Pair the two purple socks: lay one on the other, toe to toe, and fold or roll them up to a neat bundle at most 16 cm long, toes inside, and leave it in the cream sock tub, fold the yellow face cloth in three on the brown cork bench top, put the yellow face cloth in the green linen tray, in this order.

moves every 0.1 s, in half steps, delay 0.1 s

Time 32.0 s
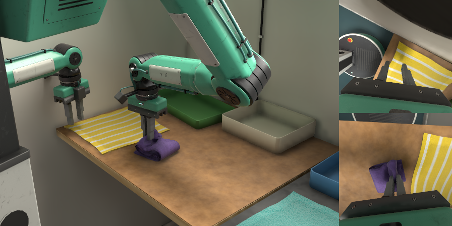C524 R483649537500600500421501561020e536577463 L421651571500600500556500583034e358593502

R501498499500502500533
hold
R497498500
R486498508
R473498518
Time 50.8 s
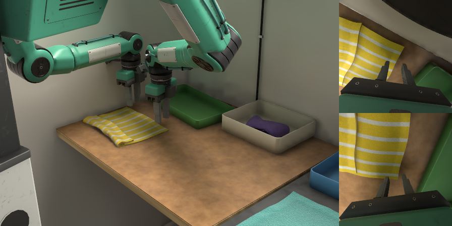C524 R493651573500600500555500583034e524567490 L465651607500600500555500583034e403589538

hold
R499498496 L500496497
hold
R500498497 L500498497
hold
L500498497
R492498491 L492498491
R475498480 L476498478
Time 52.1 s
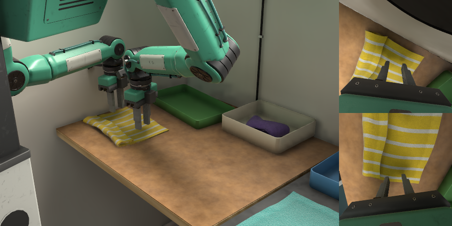C524 R473652559500600500555500583034e521574483 L447652592500600500555500583034e384595523

R441502459 L447502454
R468500475 L469500474
R486502488 L488500487
R497500497 L499500496
hold
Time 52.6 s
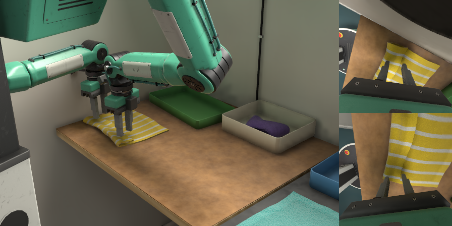C524 R464652553500600500555500583034e519576481 L439652585500600500555500583034e377596516

hold
hold
L501500499
R503510500 L503510500
R506522503 L504520501
R504530501 L504528501
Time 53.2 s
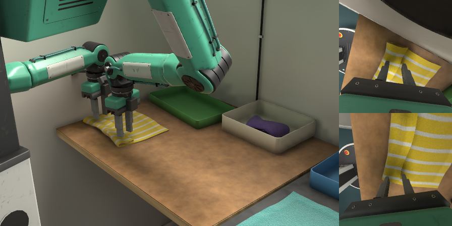C524 R465655553500600499555500583034e518577481 L440655586500600500555500583034e378596517

R503530500 L503530500
R501520499 L501520499
R500510497 L501508499
R500506497
R500504497501500499490 L500504497501500499490
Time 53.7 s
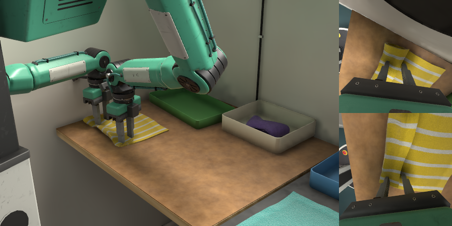C524 R465658554500600499555500583033e516577482 L440659586500600500555501583034e379596517

R499504493 L497502494
R495504489500500500490 L495504491501500499490
R495504486500500500490 L490504487500500500490
R493504484500500500490 L490502487500500500493
R495504486500500500493 L490502487500500500493
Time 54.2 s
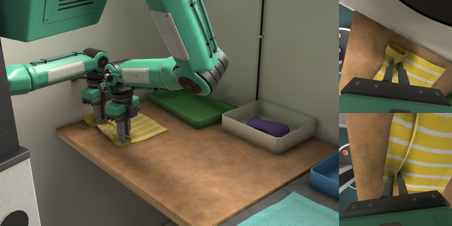C524 R463658552500600500555500583012e517577481 L439659584500600500556500583006e377596515

R495504486500500500494 L493504490
hold
L497502494
hold
hold
R508490503 L506490503
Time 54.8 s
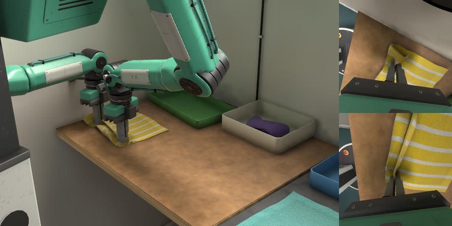C524 R463658551500600500555500583004e517578480 L438659583501600500556500583006e376596514

R518478510 L515478510
R529484519 L525482520
R532496525 L531494523
R532506525 L528506520
R527510519 L522510517
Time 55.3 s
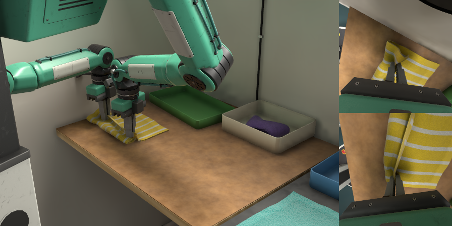C524 R470657557500600500555500583004e519575483 L444657588500600500556500583006e382596519

R515508510 L514506509
hold
hold
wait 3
L500500500
L501500501
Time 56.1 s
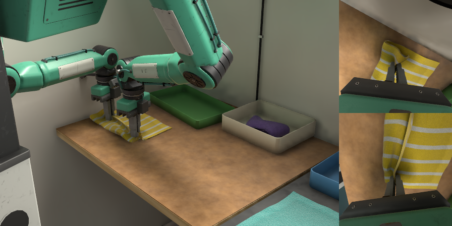C524 R472657558500600500555500583004e519575483 L446658590500600500556500583006e384596521

hold
hold
hold
R506498503501500499518 L506496503500500500516
R513494507501500499540 L513492507500500500540
R515490510500500500540 L515488510
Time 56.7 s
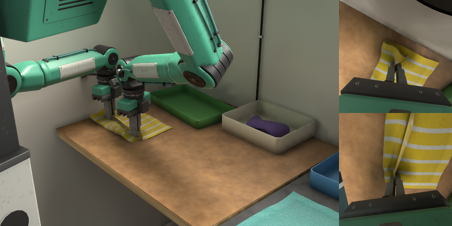C524 R473657559500600500555500583025e520574484 L448657591500600500556500583027e386595522

R515486510500500500521 L514486509
R514484509 L514484509
R514482509 L515482510
R522482517 L522480517
R532482525500500500488 L532482525500500500488
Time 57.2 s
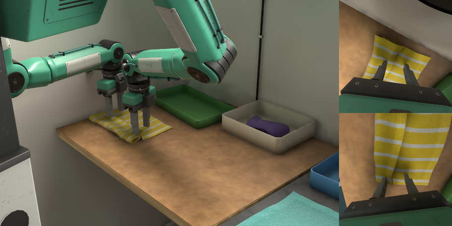C524 R478653563500600500555500583046e522572486 L452653595500600500556500583046e390594526

R535488528500498500500 L532488525500498500500
R535494528500496500500 L532492522500494500500
R542494535500492500500 L536494526500492500500
R550494541500490500500 L543494533501492501500
R547496538500492500500 L538496530503492500500
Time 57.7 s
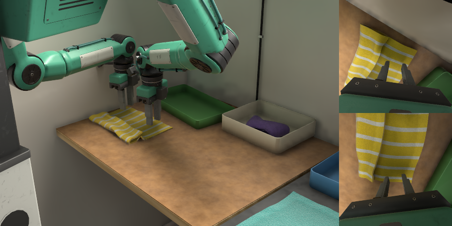C524 R489651573500600500551500586034e523567492 L462652603500600500551501586034e401591534

R535498528501494501500 L529496522501494499500
R518496513 L515496510e514490520
L504496501500498500500
hold
hold
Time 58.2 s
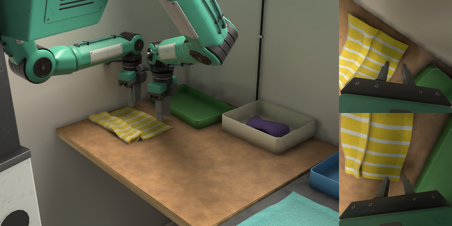C524 R494651577500600500548500587034e523565494 L466651607500600500548500588034e404589537

L500498497
hold
hold
R500498497
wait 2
R478496483500504500506e493512490
R451494464500508500500
R425494442501512499500
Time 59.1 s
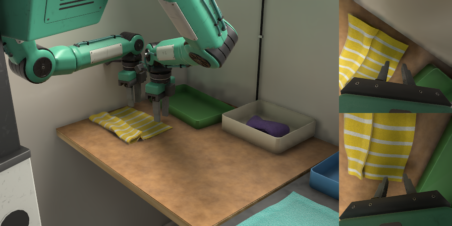C524 R489651573500600500551500586040e523567491 L466651607500600500548500588034e404589537

R414496430501514499500
R423500435500512500500
R443502452499508501500
R468504473
R490500490
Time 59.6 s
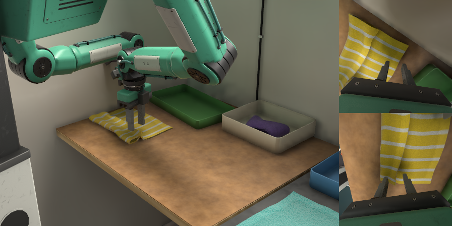C524 R471651559500600500559500581040e521573484 L466651607500600500548500588034e404589537

R500498497500500500500
hold
R499500499
R500510500
R501522499
R501532499
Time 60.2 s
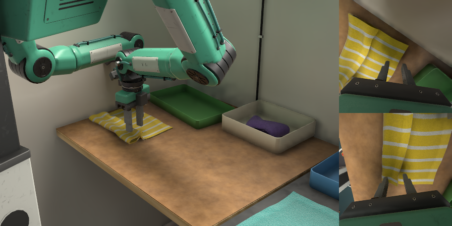C524 R471653560500600500559500581040e520574484 L466651607500600500548500588034e404589537

R501534499
R501524499
R501510499
hold
R500502497500500500490
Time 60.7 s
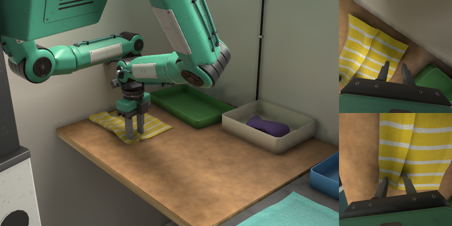C524 R472658560500600500559500581040e518574485 L466651606500600500548500588034e404589537

R497502494
R496502490501500499490
R495502489501500499490
R495502489501500499490
R495502489500502500490
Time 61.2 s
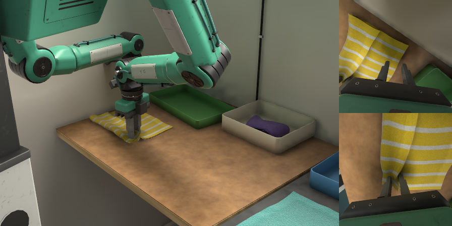C524 R470658558500600500558500581017e518575484 L466651607500600500548500588034e404589537

R496504487500502500492
R496504487500500500495
R495502489
R496502490
hold
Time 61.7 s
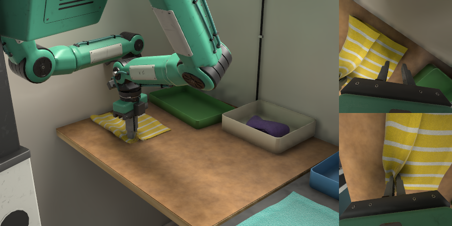C524 R469658557500600500559500581006e518575483 L466651607500600500548500588034e404589537

hold
hold
R500500494500500500510
R501496496
R500490497
R500484497
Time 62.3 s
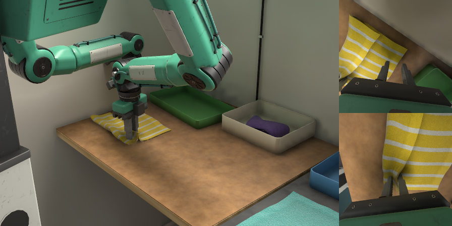C524 R469658556500600500559500581016e519575483 L466651607500600500548500588034e404589537

R500482497
R500484497500500500492
R497490497500500500492
R497494497500500500495
hold
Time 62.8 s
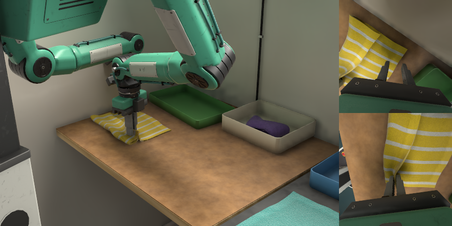C524 R469654556500600500559500581003e520575483 L466651607500600500548500588034e404589537

hold
hold
R496484493
R492468489
R486462486
R482462481
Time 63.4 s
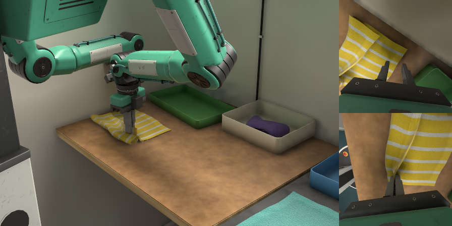C524 R468650554500600500559500581003e522574482 L466651607500600500548500588034e404589537

R479466481
R479472481
R488484487
hold
hold
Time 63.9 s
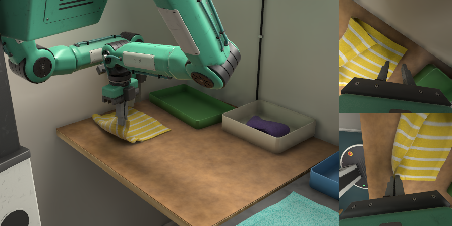C524 R463644551500600500559500581003e523574482 L466651607500600500548500588034e404589537

hold
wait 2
R515498507500504500500
R534500518500510500500
R545510523500512500500
R542520523500512500500
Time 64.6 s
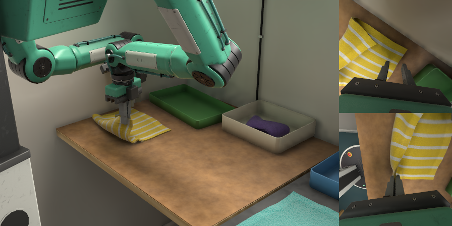C524 R468644554500600500562500578003e525573482 L466651607500600500548500588034e404589537

R535528519500510500500
R529532516500508500500
R524536510501508499500e489510497
R517534506503508500500e486510497
R510522502e492506497
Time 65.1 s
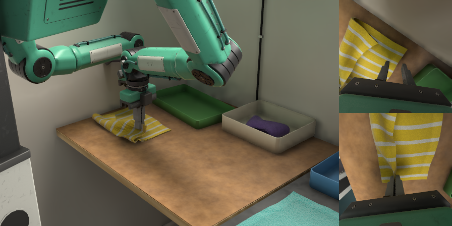C524 R476653558500600500569500573003e523574482 L466651607500600500548500588034e404589537

hold
hold
hold
hold
R503500503500500500523
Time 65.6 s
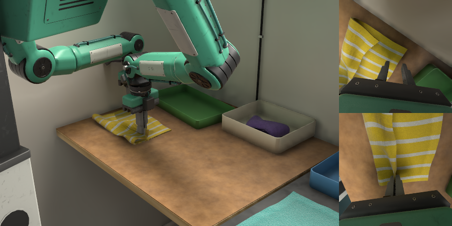C524 R477655559500600500569500572003e523574482 L466651607500600500548500588034e404589537

R508500506500500500537
R511496509
R515492510
R521486516
R529482522500498500494
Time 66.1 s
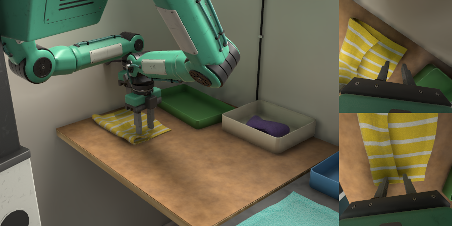C524 R480654562500600500569500572040e523573483 L466651607500600500548500588034e404589537

R536486532500488500500 L499498499500504500500
R543490539500478500500 L497498500500506500500
R546492542500474500500 L497498500500506500500
R543492539500474500500 L496498499500506500500
R526496522500484500500
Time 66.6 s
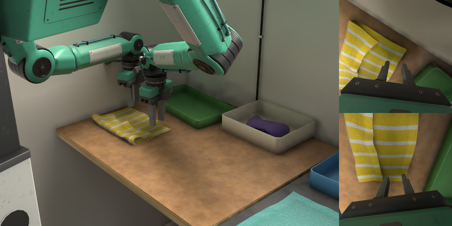C524 R491651572500600500557500582034e525566491 L466651607500600500552500586034e404589537

R508496506
hold
hold
hold
hold
R501504496 L501502499
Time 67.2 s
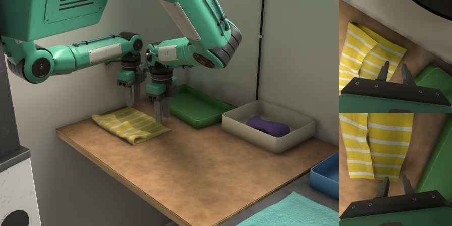C524 R493651574500600500553500585034e525566492 L465651607500600500553500585034e403589537

R502514493 L501512499
R502522490 L501522499
R502528490 L500526497
R502532493 L500528497
R501534496 L500530497
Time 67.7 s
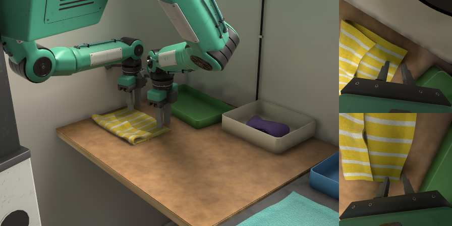C524 R494657572500600500553500585034e522567491 L466658607500600500553500585034e405589538

R500526497 L499526499
R500516497 L499516499
R500512497 L499512499
R500508497 L499508499
R499506496500500500490 L499506496501500499490
